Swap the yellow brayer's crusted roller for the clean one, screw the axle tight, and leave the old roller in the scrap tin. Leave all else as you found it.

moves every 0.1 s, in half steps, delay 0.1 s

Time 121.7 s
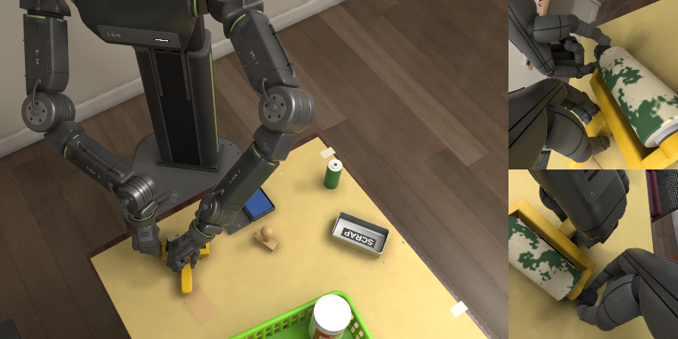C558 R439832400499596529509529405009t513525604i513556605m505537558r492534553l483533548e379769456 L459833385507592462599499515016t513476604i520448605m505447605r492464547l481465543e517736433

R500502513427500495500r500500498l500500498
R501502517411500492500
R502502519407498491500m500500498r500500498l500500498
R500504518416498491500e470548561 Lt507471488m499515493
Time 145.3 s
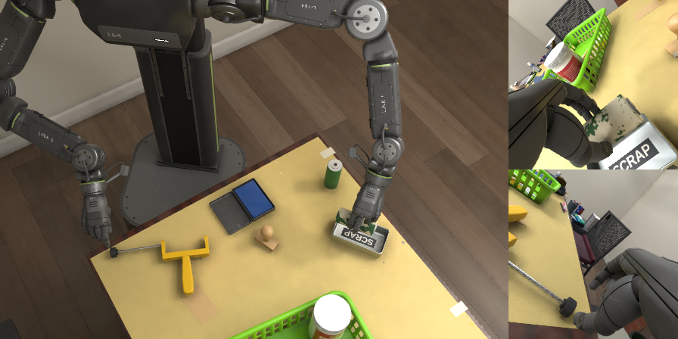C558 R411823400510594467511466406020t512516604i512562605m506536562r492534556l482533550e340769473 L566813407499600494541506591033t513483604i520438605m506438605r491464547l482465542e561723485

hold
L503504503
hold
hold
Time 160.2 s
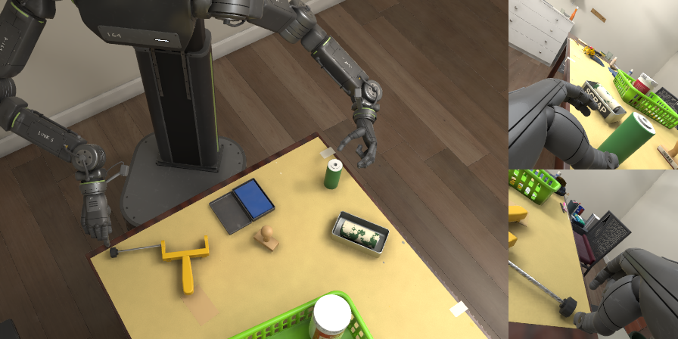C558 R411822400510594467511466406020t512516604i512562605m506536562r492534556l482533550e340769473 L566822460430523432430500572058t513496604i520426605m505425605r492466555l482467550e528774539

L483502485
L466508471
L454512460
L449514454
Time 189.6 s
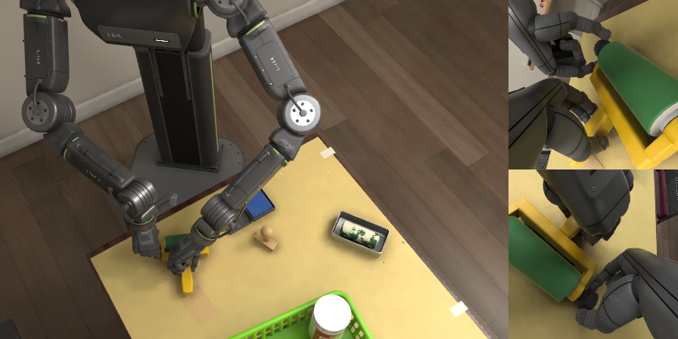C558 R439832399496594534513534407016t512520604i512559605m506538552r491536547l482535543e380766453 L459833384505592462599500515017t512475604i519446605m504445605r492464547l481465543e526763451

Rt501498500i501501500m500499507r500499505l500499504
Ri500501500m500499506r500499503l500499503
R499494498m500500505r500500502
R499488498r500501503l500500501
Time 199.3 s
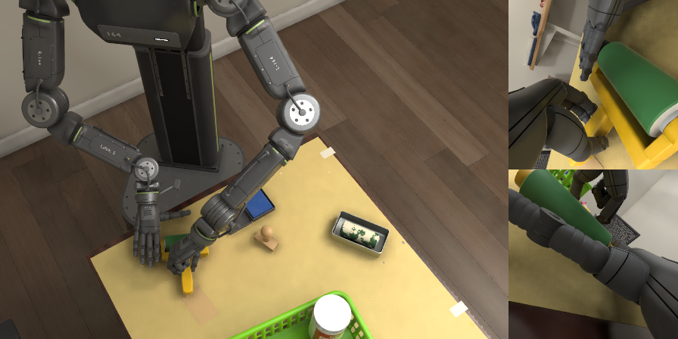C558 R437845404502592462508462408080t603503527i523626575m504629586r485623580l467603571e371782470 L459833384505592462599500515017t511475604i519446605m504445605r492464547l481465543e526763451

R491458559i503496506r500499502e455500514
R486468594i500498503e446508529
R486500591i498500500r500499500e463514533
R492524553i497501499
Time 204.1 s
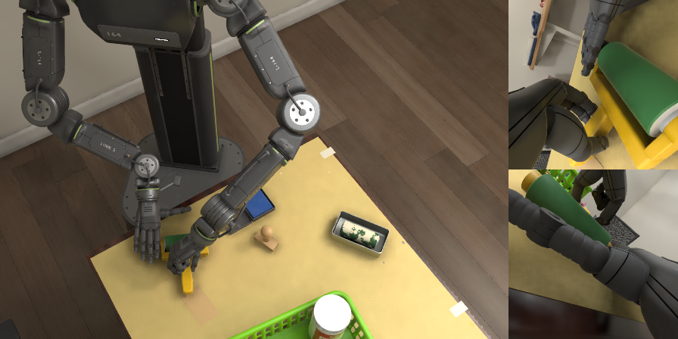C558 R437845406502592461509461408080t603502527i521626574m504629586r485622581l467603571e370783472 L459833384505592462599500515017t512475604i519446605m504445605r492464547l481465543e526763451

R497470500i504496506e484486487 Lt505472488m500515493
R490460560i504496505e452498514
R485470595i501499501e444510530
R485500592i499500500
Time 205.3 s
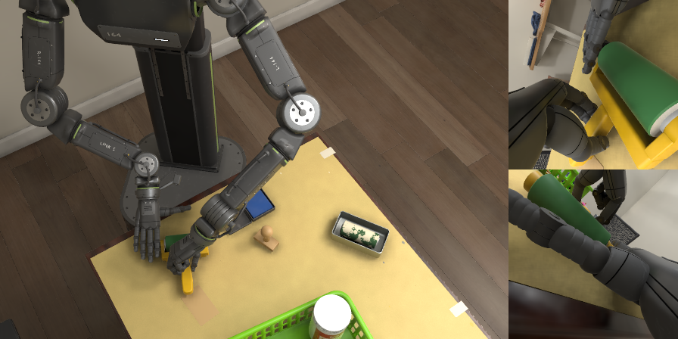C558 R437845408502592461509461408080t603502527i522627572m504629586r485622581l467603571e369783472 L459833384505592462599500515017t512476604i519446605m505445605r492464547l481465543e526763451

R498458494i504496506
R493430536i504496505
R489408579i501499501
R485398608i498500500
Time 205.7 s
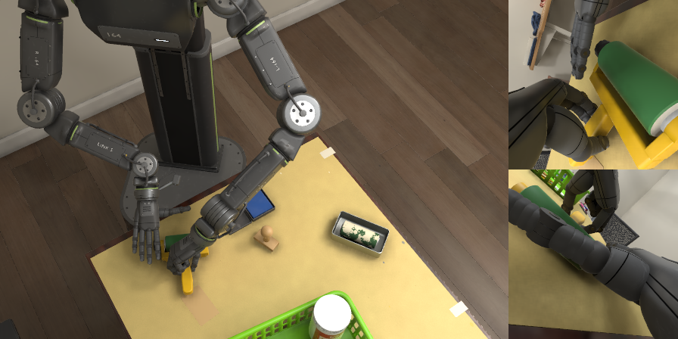C558 R437839407502593462509462408080t603502527i526621580m504629586r485622581l467603571e368781470 L459833384505593462599500515017t512476604i519446605m505445605r492464547l481465543e526763451

R484412598i497500500e443510541
R489440569e465510533
Re484508521
Ri499499501
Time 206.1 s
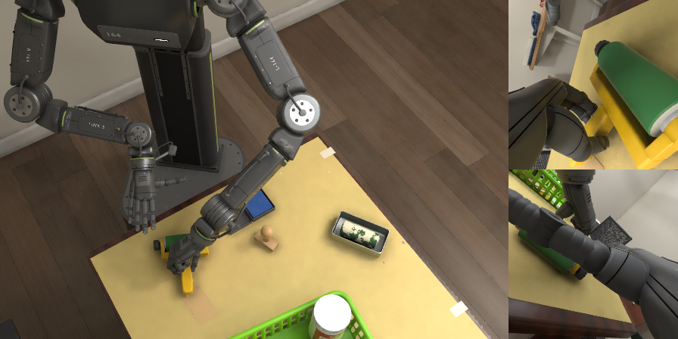C558 R435827420502593463509463408080t603502527i523621581m504629586r485622581l467603571e359782475 L459833384505592462599500515017t512476604i519446605m505445605r492464547l481465543e526762451

hold
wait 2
Rt499497503i499499501m500499501
Rt492490526i497492508m499481514r500492508l500499502
Rt474484549i493481516m499441518r502458520l501484512
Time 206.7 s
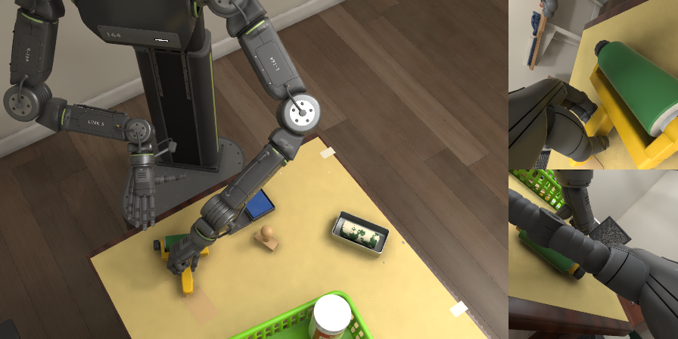C558 R435826421502593463509463408080t603502527i522620582m504629586r485622581l467603571e358783476 L459833384505592462599500515017t512476604i519446605m505445605r492464547l481465543e526762451

Rt450485560i492474519m501415491r505423504l509447512
Rt428493551i494476515m502429466r506423471l515432487
Rt437502531m503464462r504452456l512448468
Rt458506513r502485467l509478469
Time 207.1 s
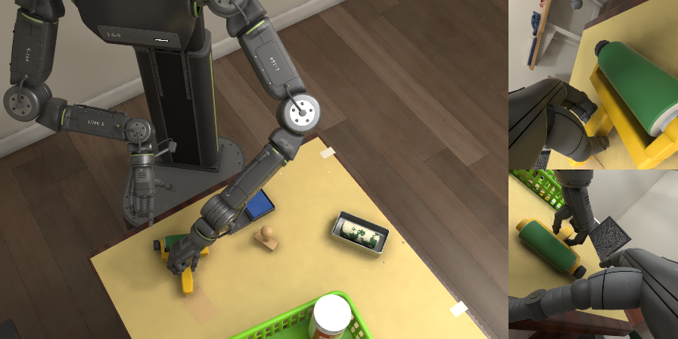C558 R435826421502593463509463408075t557483590i514596601m504545586r490548589l473554584e358783476 L459833384505592462599500515017t512476604i519446605m505445605r492464547l481465543e526762451

Rt483504503m500498494l504497486
Rt491502501m500499495r500500496l502500495
R499500498t495506501i499495501l501501496
R501500494497498500500t496512501i499489501e502506506
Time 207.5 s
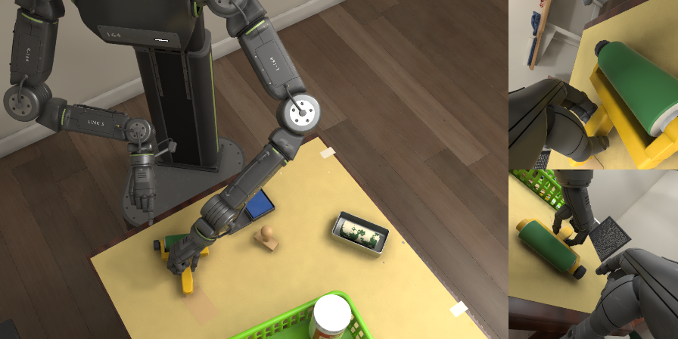C558 R435826421502593463509463408061t516489603i513589604m505537565r492534556l482532553e358783476 L459833384505592462599500515017t512476604i519446605m505445605r492464547l481465543e526762451

R503500485t499514501i500489501e506510511
R505500475493496498500i500488501e510510512
R508498465490496498500i500487500
R509498457489496496500t500503499i500488500
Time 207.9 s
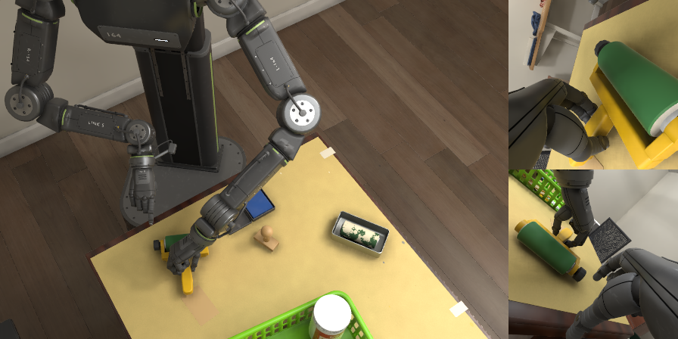C558 R435826420502592462509462408045t513500604i513578605m505536562r491534556l482533550e359784477 L459833384505592462599500515017t512476604i519446605m505445605r492464547l481465543e526763451

R510498453487496497500t499502498i500490500
R509498451487496497500t499508499i500496500
R510498453487496497500t500510500i500497500
R509498454487496497500t500501500i500496499
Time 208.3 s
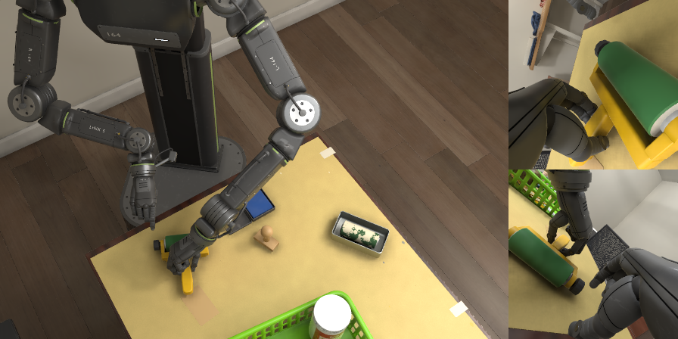C558 R437826412504590456511456411030t512507605i513564606m505536562r491534556l482533550e361784476 L459833384505592462599500515017t512476604i519446605m505445605r492464547l481465543e526762451

R508500460490496498500t501504500i501492499m500500499r500500499l500500499 Lt503472488
R506504469493496498500t500503500i499500500m500501500r501500500l500499500
R504508479496498498500i500498500r501500500l500500499
R503508485t500510499i500494499m500500499r500500499l500500499
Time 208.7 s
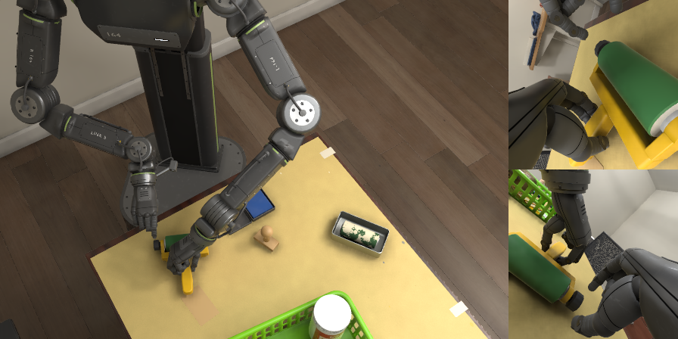C558 R438826406506587452512451414022t513513605i513559605m505536561r492534555l482533550e363783474 L459833384505592462599500515017t512476604i519446605m505445605r492464547l481465543e526762451

R501508492t500502500i500502500m500500501r499500500l500501500
R501506494l500500501
Rr500500501
R499504498
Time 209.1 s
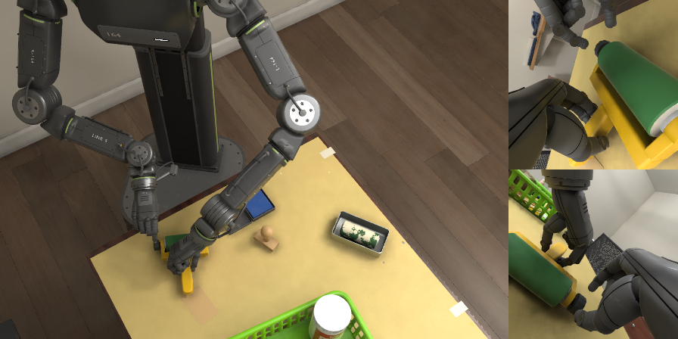C558 R439827404507587451512450414018t513518604i513560605m505537562r491534555l482533550e364783474 L459833384505592462599500515017t512476604i519446605m505445605r492464547l481465543e526762451

hold
hold
hold
R499504498
R499510493e504498492
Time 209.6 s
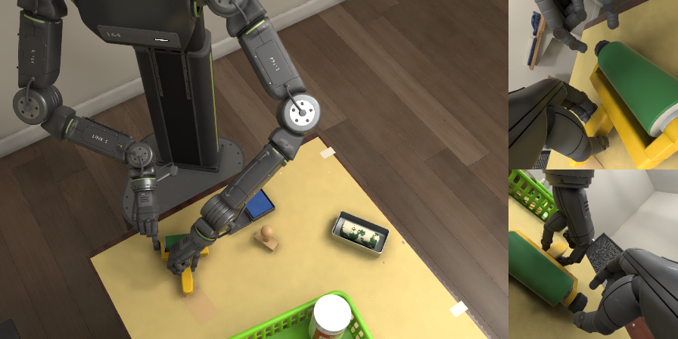C558 R439828403507587451512450414020t513516605i513562605m505537563r492534556l482533550e365783474 L459833384505592462599500515017t512476604i519446605m505445605r492464547l481465543e526762451

R498520488e509498492
R499524486e512498493
R500522487
R500518490
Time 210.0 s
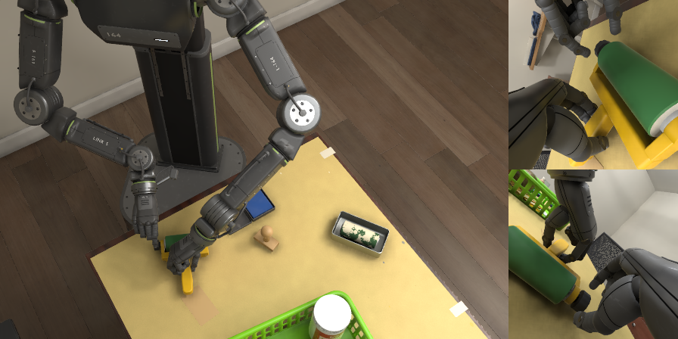C558 R439830402507587451512450414020t513516605i513562605m505537563r492534556l482533550e366783473 L459833384505592462599500515017t512476604i519446605m505445605r492464547l481465543e526762451

R501510494
hold
hold
hold
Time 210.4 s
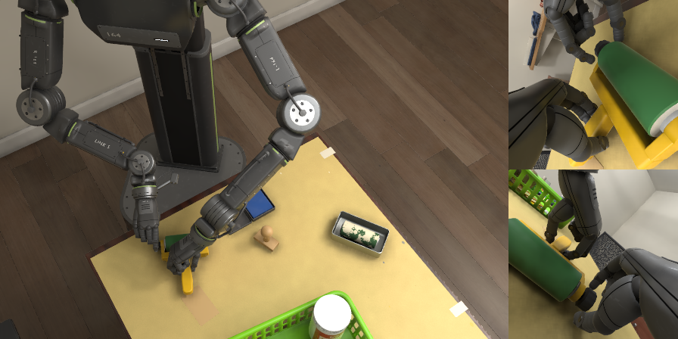C558 R439832401507587451512450414020t513516605i513562605m505537563r492534556l482533550e367783473 L459833384505592462599500515017t512476604i519446605m505445605r492464547l481465543e526762451

Rt500504500i500498500
Rt500506500i500492500
Ri500490500
Rt500505500i500495500
Rt500504500i500501500
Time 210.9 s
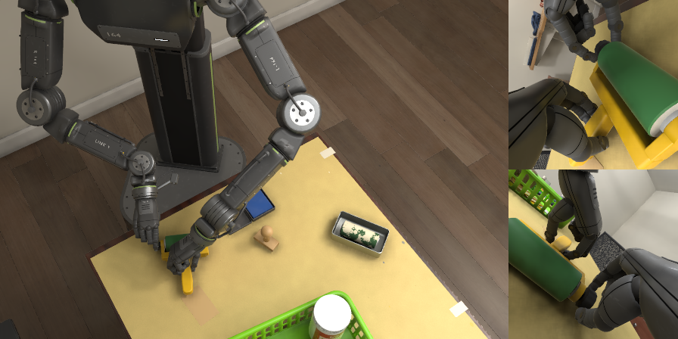C558 R439832400507587451512450414013t513522605i512557606m505537563r492534556l482533550e367783473 L459833384505592462599500515017t512476604i519446605m505445605r492464547l481465543e526762451

Rt500499500i500499500
Rt502518494i504478493m500500498r500500499l501500499
Rt505536482i508461479m500500497r500500497l501500498
Rt507546468i510454464
Rt507545469i509455465m500500497l501500498
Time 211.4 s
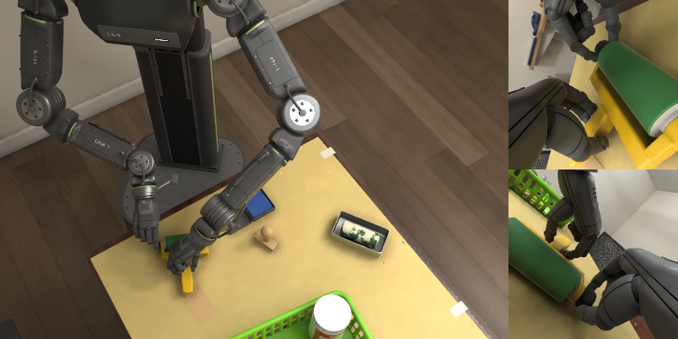C558 R439832400507587451512450414009t513524604i514555606m505537561r492534555l482533549e367783473 L459833384505592462599500515017t512476604i519447605m505445605r492464547l481465543e526762451

R500502500i511455465r500500498l500500498
R500498497513500503500t508542471i511453465m500500497r500500498
R499496493527500504500t508541472r500500498l500500498
R501494489549500506500
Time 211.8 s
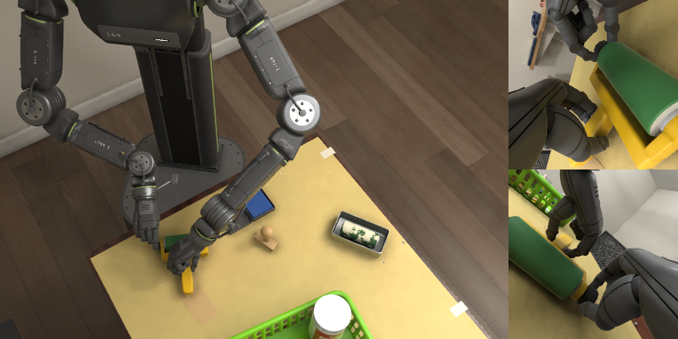C558 R439833401506588453512453413006t512528603i513558604m505537557r492534552l482533547e367783473 L459833384505592462599500515017t512476604i519446605m505446605r492464547l481465543e526762451

R501494486569500508500t508540472i512451465m500500498r500500498l500501498e513456440
R503494485581500511500e526444427
R503496485590500512500
R503498485593500512500i512452466m500500498r500501498l500501498 L500508503502500499500
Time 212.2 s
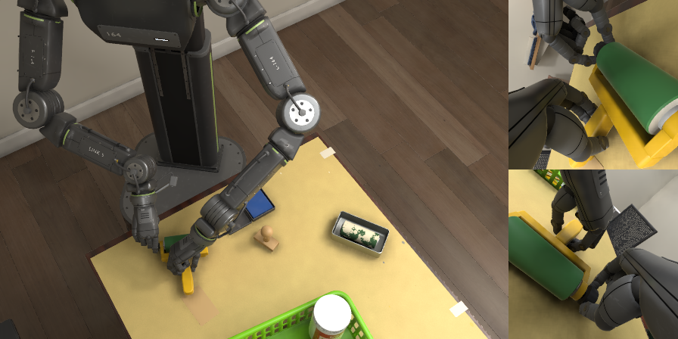C558 R439832400502598478513478403007t512528603i512558604m505537556r492534550l482534545e368778466 L459833384506592462599500515017t512476604i519446605m505446605r492464547l481465543e526763451

R504500486591500511500
R504502489582498508500e585440443
R506500492566498505500t508542471i511453468m500501499r499501499l500501499e580442453
R505498496544498503500e557454466
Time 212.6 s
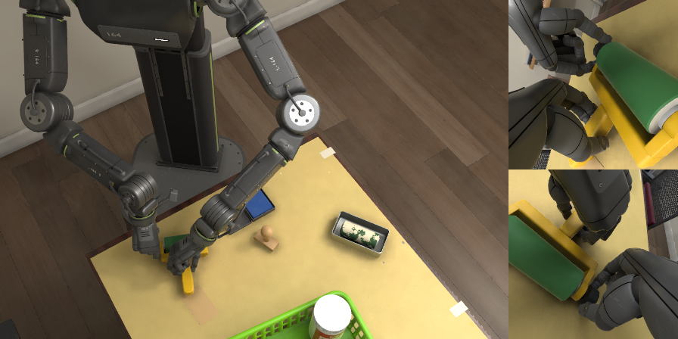C558 R439833399495596528513529405007t512527603i513557603m505537554r492534548l482535543e378769456 L459833383506592462599500515017t512476604i519446605m505446605r492464547l481465543e526763451

hold
hold
hold
L498508507
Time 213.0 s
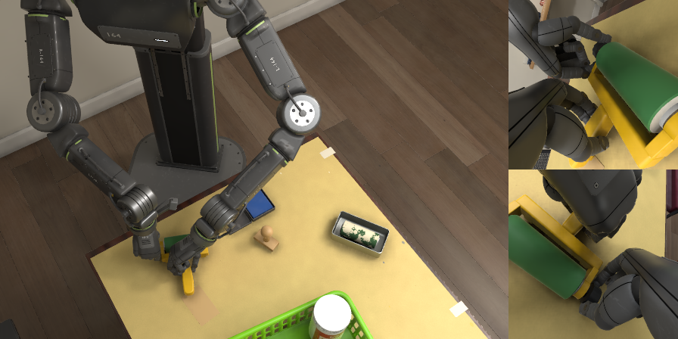C558 R439833399494591541513542410007t512528603i512557603m505538553r491535547l482535543e384764452 L459833383506592462599500515017t512476604i519447605m505446605r492464547l481465543e526762451

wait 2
Rt506534481i508461480r500501500
Rt502513496i502485497
Rt500499500i500501500r500499500
Rr500499500
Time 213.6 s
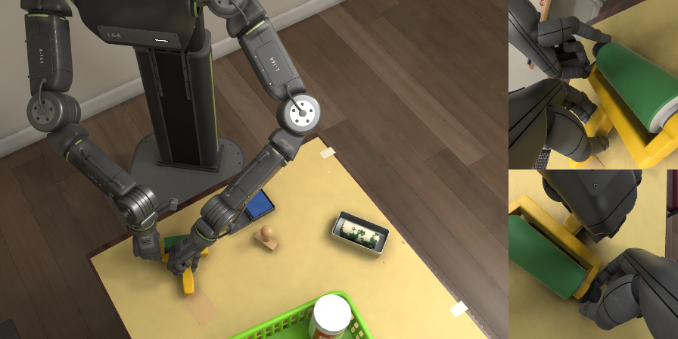C558 R439833399494591541513542410008t512527604i512557604m505538553r491536547l482535543e385764452 L459833383506592462599500515017t512476604i519447605m505446605r492464547l481465543e526762451

Rt500500499i500503499
Rt500500499i500502500
Rt500496499i500504500m500500501r500500501l500500501
R498498501t501491500i500506501m500499505r500500503l500499501
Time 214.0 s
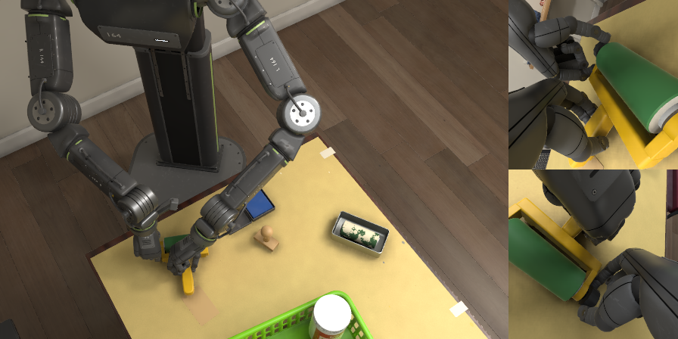C558 R439832399494591542513542410012t512524603i512561604m505538553r491535547l482535543e385764452 L459833383506592462599500515017t512476604i519447605m505446605r492464547l481465543e526762451

Rt501491501i500505501m500498506r500499503l501498504
R499492498t501495501i501502501m500499506r500499506l501498505
R499486496i500498501m500500505
R498472491i500497501e497476484
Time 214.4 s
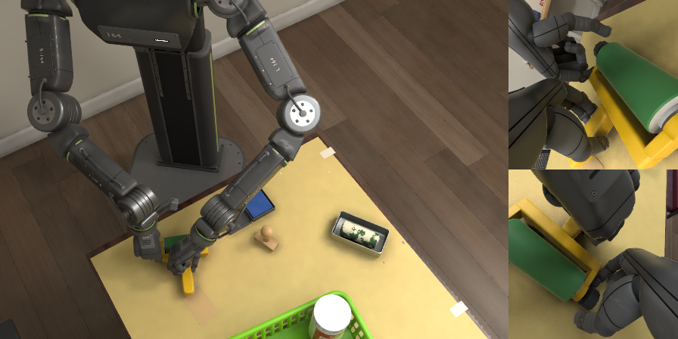C558 R439832399494591542513542410022t512516604i512566605m505536559r491534551l482533546e385764452 L459833383506592462599500515017t512476604i519447605m505446605r492464547l481465543e526762451

R495460491i500496500r500500502l500500501e488464476
R483448495l500500501e466456474
R468438505l500500501e443452474
R453430515l500500501e421444476
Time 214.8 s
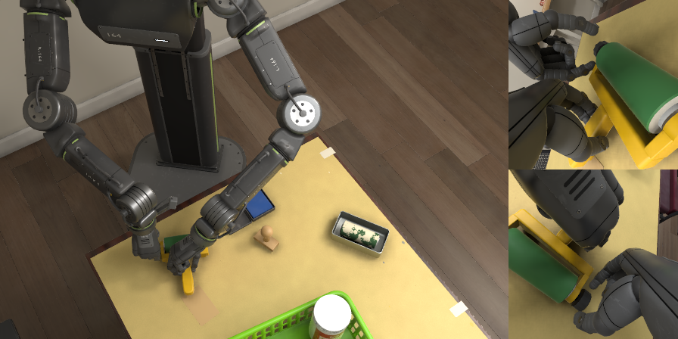C558 R439827397494591541513542410020t513516604i513562605m505537562r491534555l482533549e383759449 L459833383506592462599500515017t512476604i519447605m505446605r492464547l481465543e526762451

R444426523e413436478
R448436525e424440482
R458450521e441450488
R473468514
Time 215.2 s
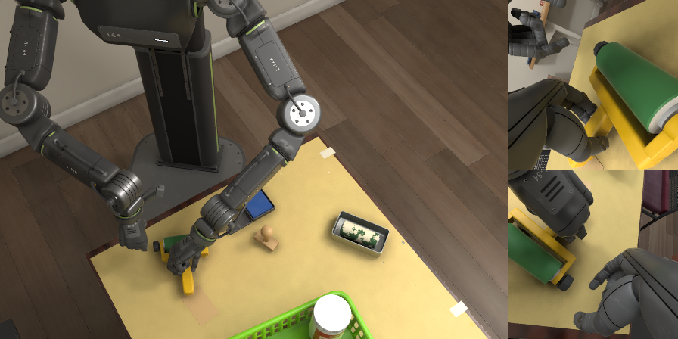C558 R432817399494591541513541410020t513516604i513562605m505537562r491534555l482533549e371751446 L459833383506592462599500515017t512476604i519447605m505446605r492464547l481465543e526762451

hold
Lt504471487m500514494
R497498503
hold
